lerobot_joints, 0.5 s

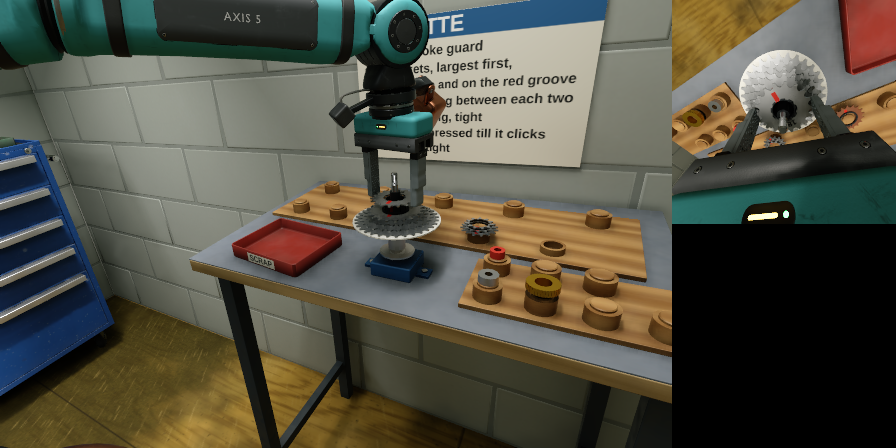R joints 0 9 89 0 81 -23, 750 1 139, 0 0 -100, -39 92 0, 73. Base. Camera 473 -503 351, 30 86 -41, 93 -37 -10
{"j1.pos": -0.1, "j2.pos": 8.8, "j3.pos": 89.5, "j4.pos": 0.0, "j5.pos": 81.4, "j6.pos": -23.0, "grip.pos": 66, "forward.pos": 0.0, "left.pos": 0.0, "turn_left.pos": 0.0}

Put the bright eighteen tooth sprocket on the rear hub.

{"j1.pos": 0.0, "j2.pos": 8.9, "j3.pos": 89.6, "j4.pos": 0.0, "j5.pos": 81.2, "j6.pos": -23.1, "grip.pos": 59, "forward.pos": -0.2, "left.pos": 0.0, "turn_left.pos": 0.0}
